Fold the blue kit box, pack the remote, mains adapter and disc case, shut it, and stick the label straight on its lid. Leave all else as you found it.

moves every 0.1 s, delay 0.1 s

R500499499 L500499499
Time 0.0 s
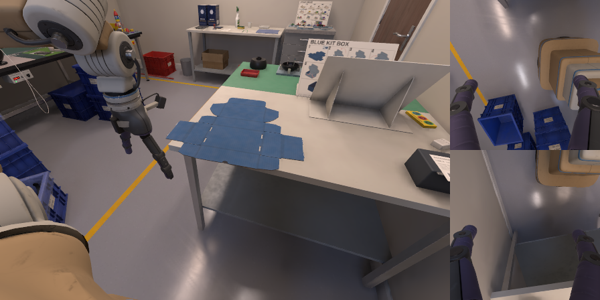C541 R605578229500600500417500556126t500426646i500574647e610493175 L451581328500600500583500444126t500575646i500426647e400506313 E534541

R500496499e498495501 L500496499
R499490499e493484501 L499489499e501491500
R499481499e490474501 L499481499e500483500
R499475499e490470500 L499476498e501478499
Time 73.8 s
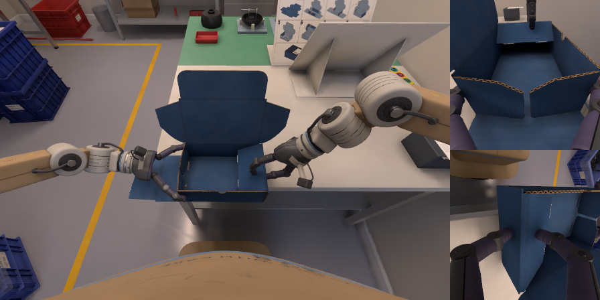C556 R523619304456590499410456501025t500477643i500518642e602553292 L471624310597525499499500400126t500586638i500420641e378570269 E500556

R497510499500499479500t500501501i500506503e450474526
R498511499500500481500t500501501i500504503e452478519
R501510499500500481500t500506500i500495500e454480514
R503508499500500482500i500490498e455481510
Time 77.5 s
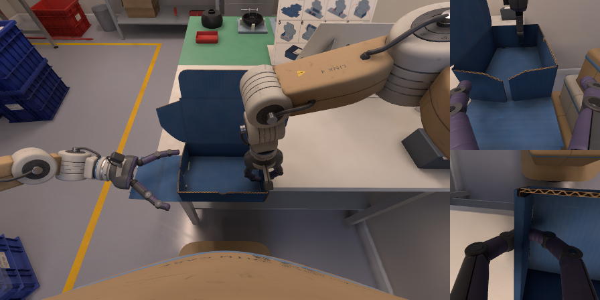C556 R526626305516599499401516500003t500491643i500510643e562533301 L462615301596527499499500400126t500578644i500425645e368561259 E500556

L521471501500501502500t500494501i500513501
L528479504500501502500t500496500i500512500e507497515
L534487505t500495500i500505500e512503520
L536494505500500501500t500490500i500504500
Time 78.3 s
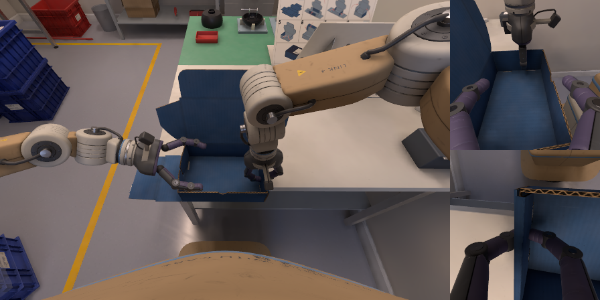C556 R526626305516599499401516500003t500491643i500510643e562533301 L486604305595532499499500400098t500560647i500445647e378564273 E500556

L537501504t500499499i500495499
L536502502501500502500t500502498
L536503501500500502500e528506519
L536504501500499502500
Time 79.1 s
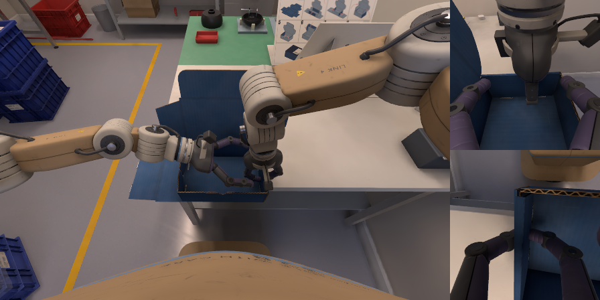C556 R526626304516599499401516500003t500491643i500510643e561533301 L517608307593536499499500400096t500557646i500444646e403572287 E500556

L521502500
L507500499501499501500
hold
hold
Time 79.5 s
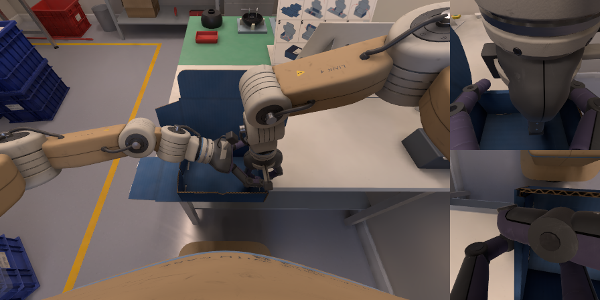C556 R526626304516599499401516500003t500491643i500510643e561533301 L524609307593538500500500400096t500557646i500444646e407573288 E500556

hold
hold
L499503499499500500500
L497507499
L497508499
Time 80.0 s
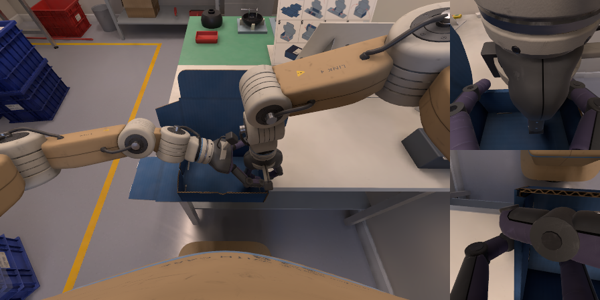C556 R526626304516599499401516500003t500491643i500510643e561533301 L523611307593538500500500400096t500557646i500444646e407574287 E500556

L499507499
L501506499
L501507498e502500501
L500507498
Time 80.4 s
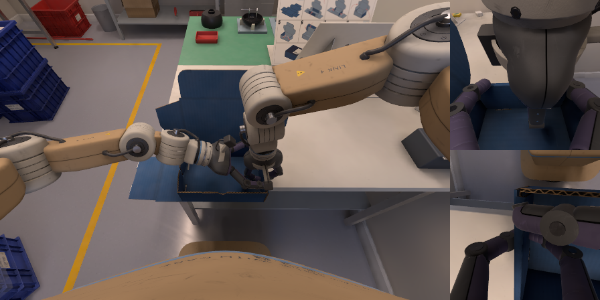C556 R526626305516599499401516500003t500491643i500510643e561533301 L523613308593537500500500400096t500557646i500444646e407575287 E500556

hold
hold
Rt500520488i500473486 L500508499
Rt500515492i500481492 L500509499
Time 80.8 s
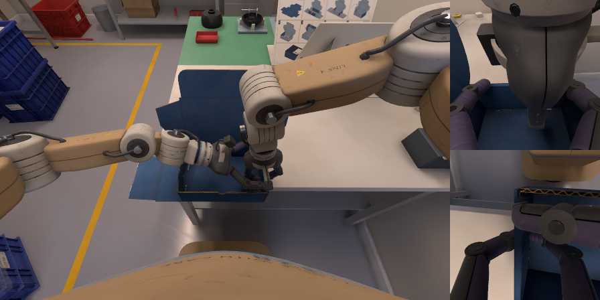C556 R526626305516599499401516500003t500491643i500511643e561533301 L523613308593536500500500400096t500557646i500444646e407574287 E500556

Rt500509496i500489497
Rt500507497i500493499 L499509498t500499501i500499501
R500501499t500505498i500496499 L498509498
Rt500503499i500497500e497497500 L496509498
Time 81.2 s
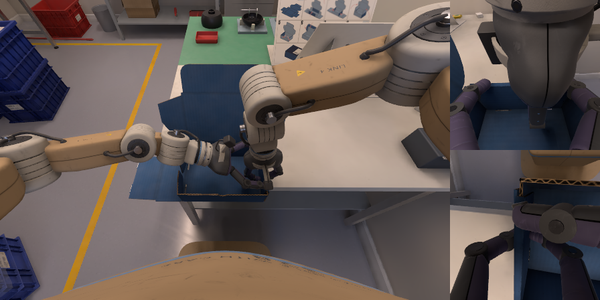C556 R526626305516599499401516500005t500490644i500512645e561533302 L523613308593536500500500400096t500557646i500445647e407575287 E500556

Rt500502499i500499500
Rt500502499 L498509498t500499500
R501501499t500501500i500499500 L501509498i500499500
R503500499i500498500e501496500 L504509498i500498500
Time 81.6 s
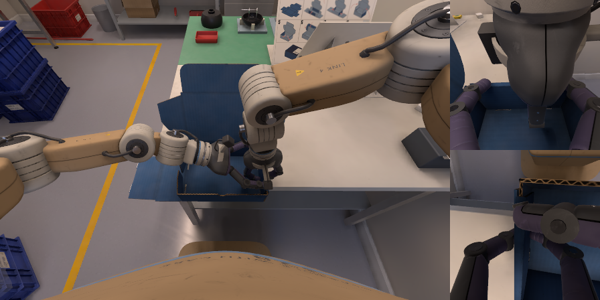C556 R526626305517599499401517500007t500490644i500513645e561532301 L523612308594535500500500400096t500557646i500444647e407574287 E500556

Re501495501
Ri500498500 Lt500498500
R500500498t500501500 L497509498
R498500499e495497499 L494509498
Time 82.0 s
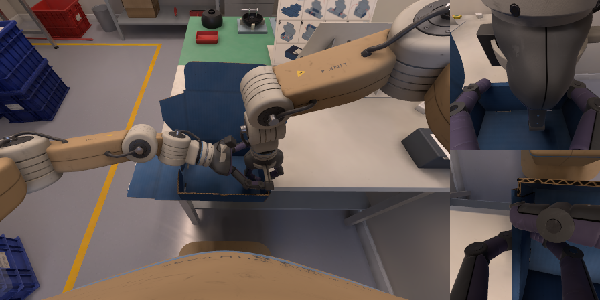C556 R526626305516599499401516500008t500490644i500514646e561531301 L523613308593536500500500400096t500557646i500444647e407575287 E500556

R498500499e495497499 Li500498499
R500499499e497496499
R502499499e499496499 L501509499
R504499499e502495500 L503508499
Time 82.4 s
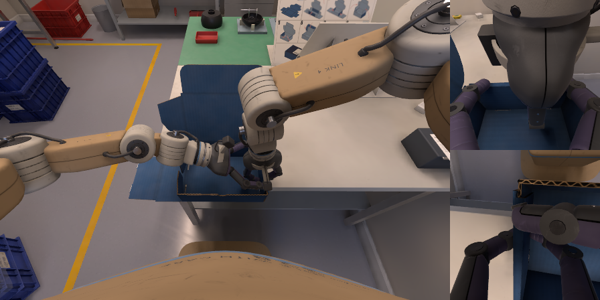C556 R526627305516599499401516500008t500489645i500513646e559530301 L523613308593535499499500400096t500557646i500444646e407575287 E500556

L503508498
hold
R500499500 L497508499
R498499499i500497499e495497499 L494508499i500499501
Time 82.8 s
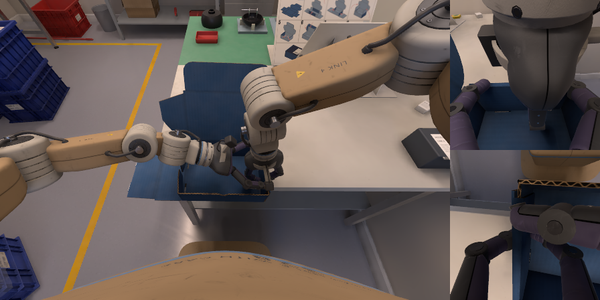C556 R527627305516599499401516500008t500490645i500514646e559528301 L524613308593536499499500400096t500557646i500444646e407575287 E500556

Lt500498501
hold
R502499499 L501508498
R503499499e499495499 L504509498
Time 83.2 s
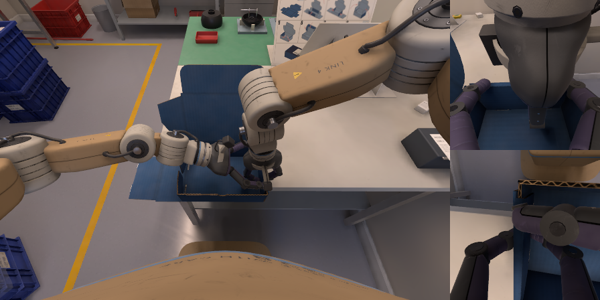C556 R526627305516599499401516500008t500489645i500514646e559528301 L523613308593536500500500400096t500557646i500444647e407575287 E500556

R503499499
hold
R501499500 L498508499
R500499500 L497508499
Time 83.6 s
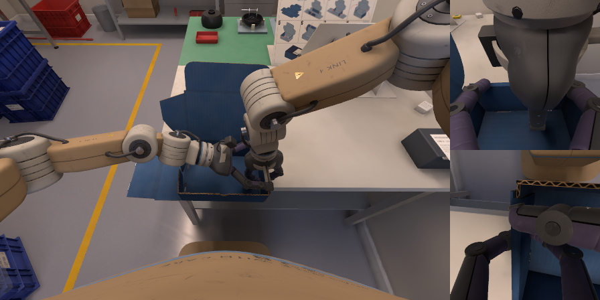C556 R527627305516599499401516500008t500489645i500514646e558526301 L524613308593536500500500400096t500557646i500444647e408575287 E500556

R500499499t500501500i500499500 Lt500498500
Rt500499500i500501500
Rt500496500i500503500
Rt500494500i500505500 Li500498499
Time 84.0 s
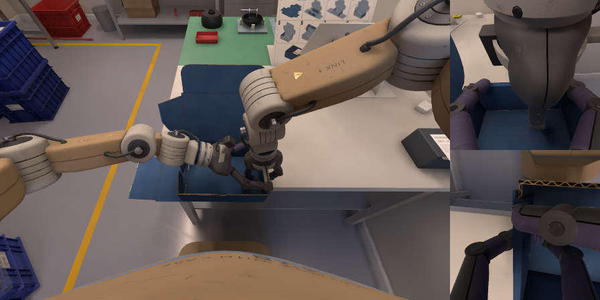C556 R526627305516599499401516500011t500488645i500515646e558526301 L523613308593536500500500400096t500557646i500444647e407575287 E500556

Rt500486501i500514500
Rt500487501i500511500
hold
hold
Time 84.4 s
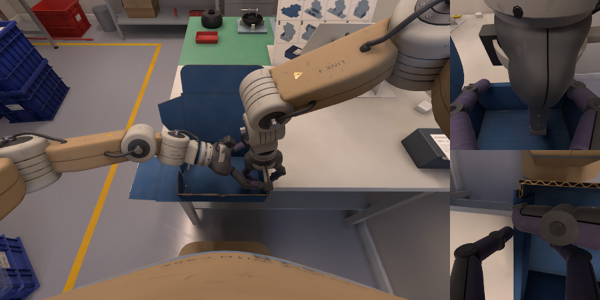C556 R526627305516599499401516500036t500474646i500526646e558526300 L523613308593536499499500400096t500557646i500444646e407575287 E500556

hold
hold
hold
Li500499501
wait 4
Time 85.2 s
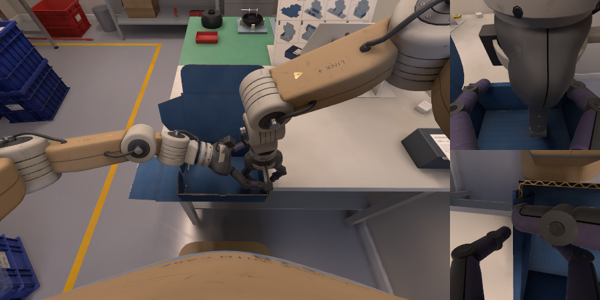C556 R526627305516599499401516500038t500473646i500527646e558526300 L523613308593536500500500400096t500557646i500444647e407575287 E500556

hold
hold
R502499500
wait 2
R501499499 Lt500497500
hold
R501496499t500505500i500496500
